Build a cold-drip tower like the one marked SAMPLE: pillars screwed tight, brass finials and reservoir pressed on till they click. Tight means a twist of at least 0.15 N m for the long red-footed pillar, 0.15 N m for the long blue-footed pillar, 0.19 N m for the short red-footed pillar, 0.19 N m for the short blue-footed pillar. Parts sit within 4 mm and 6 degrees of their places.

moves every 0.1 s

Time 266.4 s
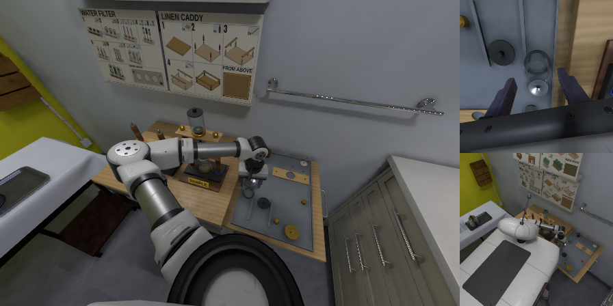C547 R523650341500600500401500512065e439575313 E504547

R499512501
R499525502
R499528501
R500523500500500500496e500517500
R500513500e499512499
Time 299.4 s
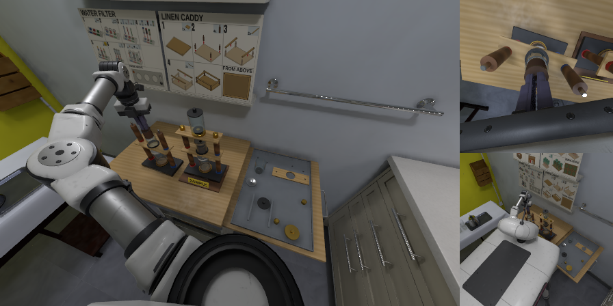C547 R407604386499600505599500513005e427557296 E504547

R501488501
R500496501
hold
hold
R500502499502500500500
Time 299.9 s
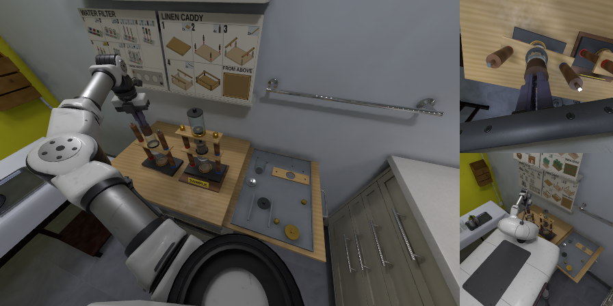C547 R407600386499600505599500513005e428556296 E504547

R500505498503500500500
R500511499
R500516500501500500500
R500518500
R500517500
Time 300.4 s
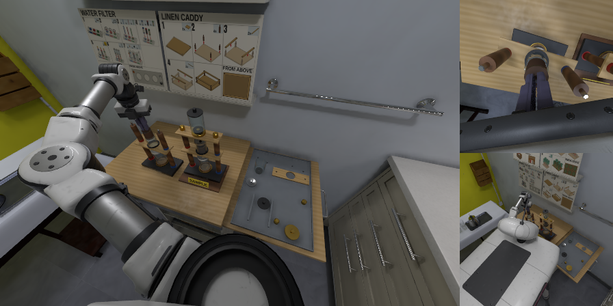C547 R407607386499600508599500513005e425559293 E504547

R500517500
R500518500
R500518500
R499517500
R499517499
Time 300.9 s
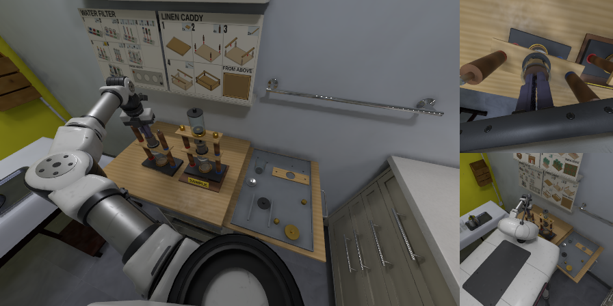C547 R407617386499600508599500513005e424563292 E504547

R500515500
R501509500
hold
hold
R500505500
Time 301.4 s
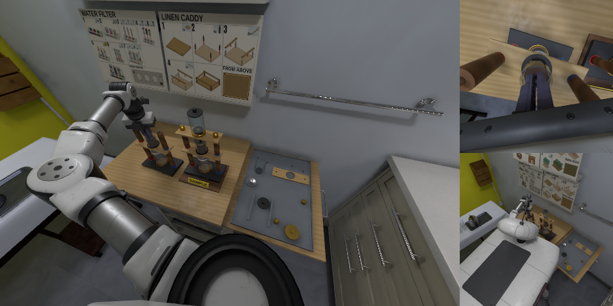C547 R407620386498600509599500513005e423565292 E504547

hold
hold
R500503499
R500501499499500500515
R500500499499500500508
hold
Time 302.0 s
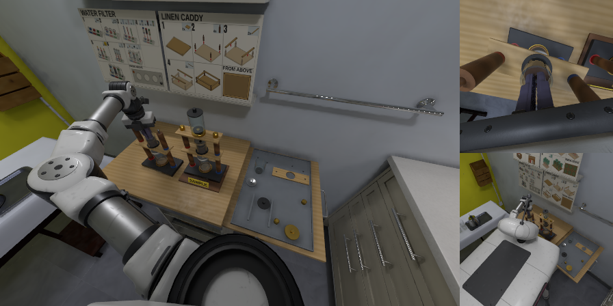C547 R407619386499600508599500513005e423565292 E504547

hold
hold
hold
R500498500
R500487500
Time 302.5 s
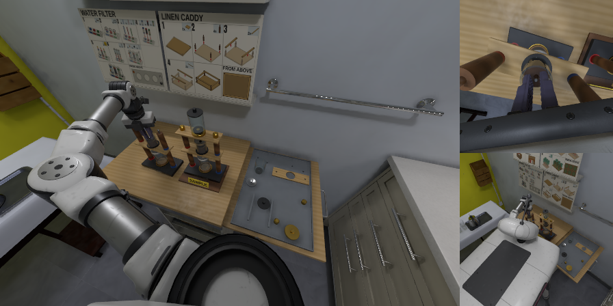C547 R407619386499600508599500513013e424565292 E504547

R502473501
R509460504500501500500
R518452507500503500525
R531452511500507500500
R543456514499511500540
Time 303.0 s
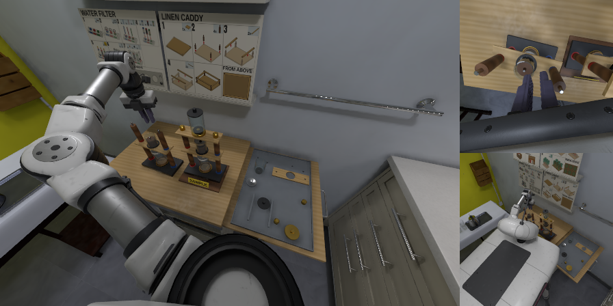C547 R417596390499600508600500506015e428554296 E504547

R551462516499513500540
R556468515499514500540
R559476512499516500533
R562483509499517500500
R563492503499518500500
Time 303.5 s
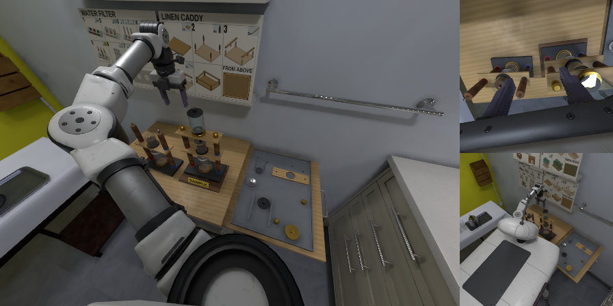C547 R449582396501600506597501476070e438546305 E504547

R564501497499519500500
R563510492499520500500
R561518487499521500500
R558525482499521500500
R554531479498521500500
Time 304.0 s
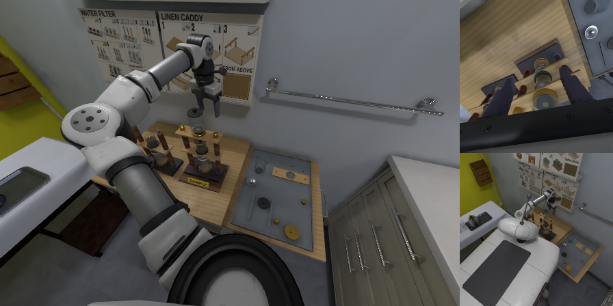C547 R482591389501600504581501441070e440547308 E504547

R550535477498521500500
R548538476499521500500
R545540475499521500500
R542543475499520500500
R539546475499519500500
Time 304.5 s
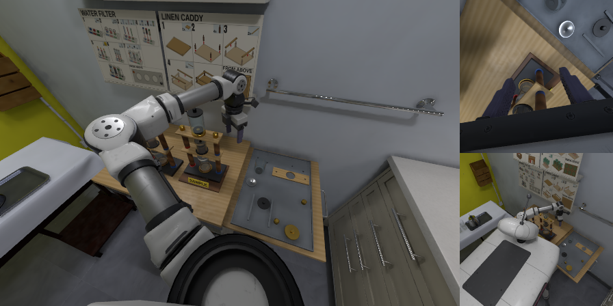C547 R507613376501600501552501415070e441556312 E504547

R536548475499519500500
R533551476499518500500
R530554478500516500500e507529512
R526556480500514500500e509531512
R523557482500513501500
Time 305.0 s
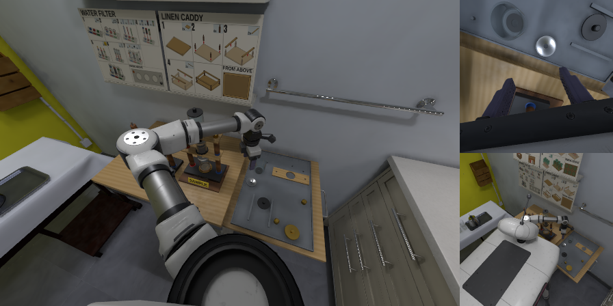C547 R522639365501600500526500403070e445570318 E504547

R519555484500511500500
R515550487500508500500
R509540492500504500500
R504527496
R501514498
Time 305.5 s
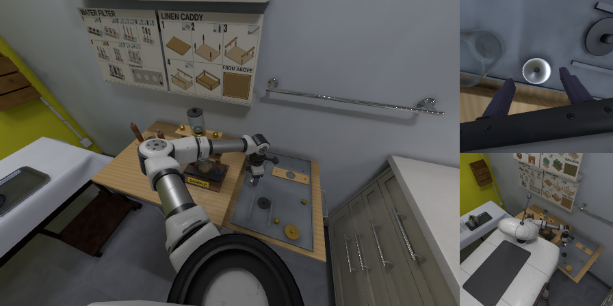C547 R529663359500600500514500401070e450582322 E504547

hold
hold
hold
R499509500
R498519501
R498521501
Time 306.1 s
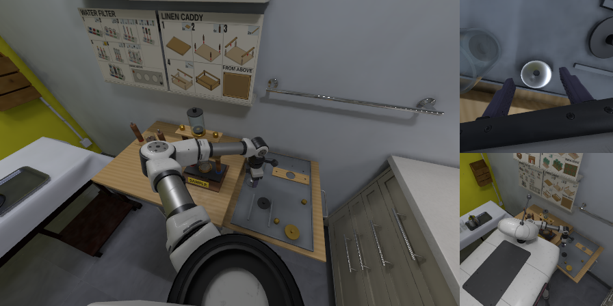C547 R529668359500600500514500401070e450584322 E504547

R499518500
R500510500
R500504500500500500496
hold
hold
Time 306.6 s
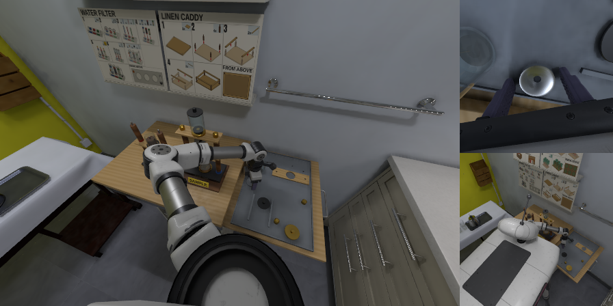C547 R528673359500600500514500401069e450587322 E504547

hold
R500500499500500500496
hold
R500500500500500500496
hold
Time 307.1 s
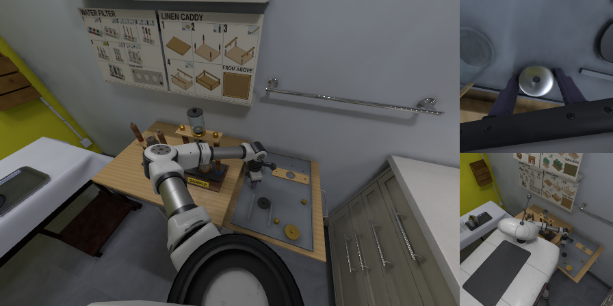C547 R528673359500600500514500401058e450587322 E504547

R500500500500500500496
hold
R500500500500500500496
hold
R500500500500500500496
hold
R500500500500500500496
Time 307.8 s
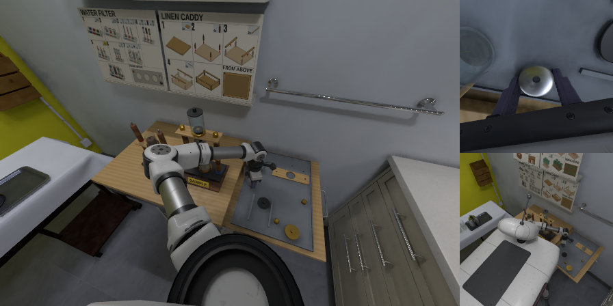C547 R528673359500600500514500401051e450587322 E504547

hold
hold
R500488500
R500474500
R496458501500499500500
R491447501500497500500e487474493
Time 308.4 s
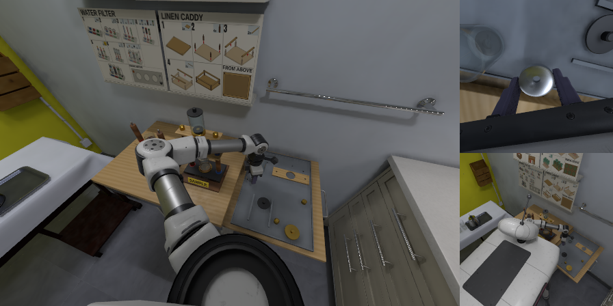C547 R527659359500600500515500401051e449581321 E504547

R486439501500494500500e485471488
R483436501499492500500
R481434502499490500500
R480434503500488500500
R479435504500487501500
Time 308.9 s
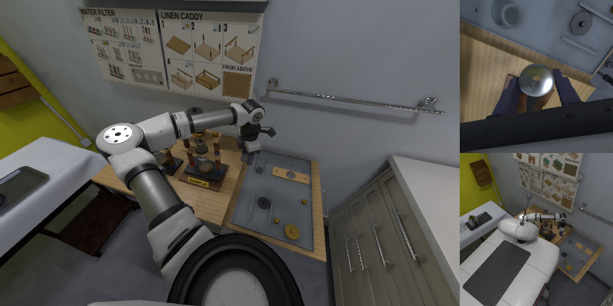C547 R518623360500600501533501406051e441563313 E504547

R477436506499486501500
R475437508499485500500
R473439509500484500500
R470440511500484500500
R467442514500484500500
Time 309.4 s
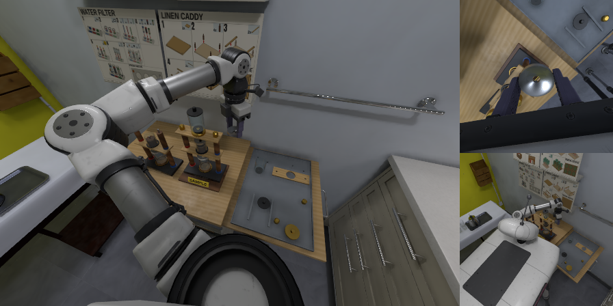C547 R505593364500600500556500417051e438546304 E504547

R463446518500483500500
R458451521500483501500
R453458524500483501500
R449466525500483500500
R443479524500483500500
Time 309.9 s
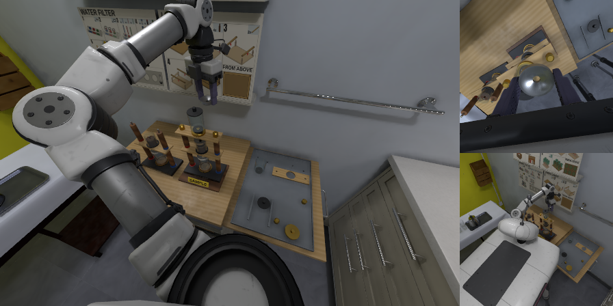C547 R481567375501600500579499439051e440537300 E504547

R438492522500483501500
R435506516500484501500
R435518510500484501500
R435526505500485501500
R436528502501486501500
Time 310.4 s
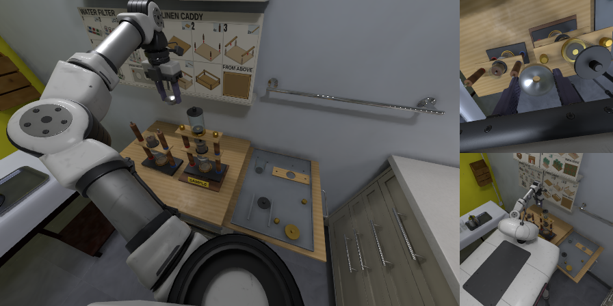C547 R443573383501600500595499468051e436540298 E504547

R437530501501486501500
R439531500500487501500
R443536499500489500500
R448543499500490500500
R459549499500492501500
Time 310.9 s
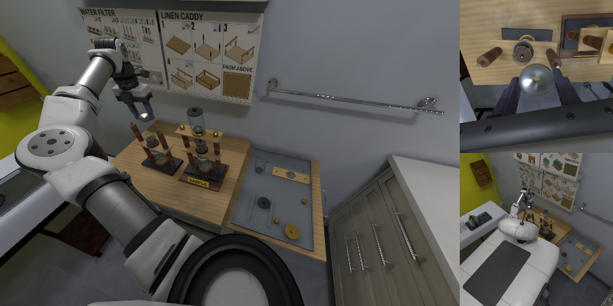C547 R415590383501600500599499488051e429551296 E504547

R473550500500494501500
R486542500
R495530500501499501500
R499515500
R500505500500500500500
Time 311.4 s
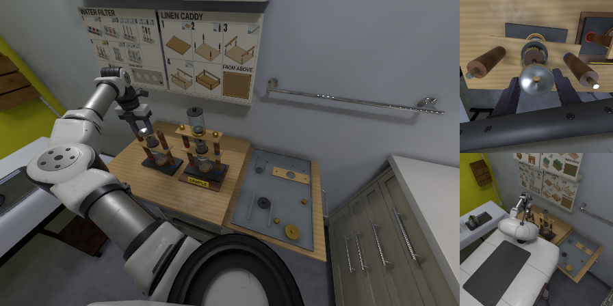C547 R407609382500600500600500494051e426560294 E504547

hold
hold
R501502506
R501505511
R501509510
